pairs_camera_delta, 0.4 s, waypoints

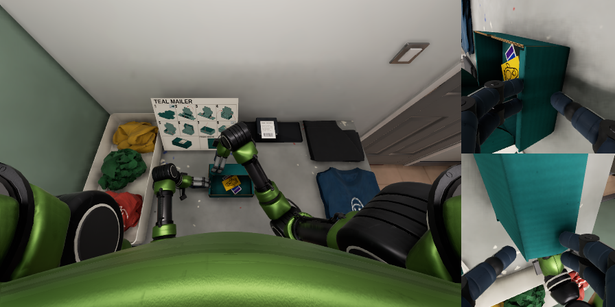R -62 46 741, -35 67 66, 1 71 -71, 45, tips 0 -32 146, 12 30 147, -12 31 146. L -125 158 860, 79 24 56, -61 35 71, 28, tips 0 22 146, 12 -23 147, -12 -23 147. Base. Head 0 65. Camera 903, 0 -43 -90

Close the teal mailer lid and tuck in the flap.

R: position x=+2 y=+54 z=+17 rotation rx=+3.7 ry=+1.5 rz=-1.6 grip=+1 thumb thumb_x=+0 thumb_y=+0 thumb_z=+0 index index_x=+0 index_y=+1 index_z=+1 middle middle_x=+0 middle_y=+0 middle_z=+0 | L: position x=+0 y=+2 z=+3 rotation rx=-0.2 ry=-0.5 rz=+0.2 grip=-15 thumb thumb_x=+0 thumb_y=+1 thumb_z=+0 index index_x=+0 index_y=+10 index_z=-2 middle middle_x=+0 middle_y=+10 middle_z=-2 | base forward=+0 left=+0 turn_left=+0.0 | head pan=+0.0 tilt=-0.1
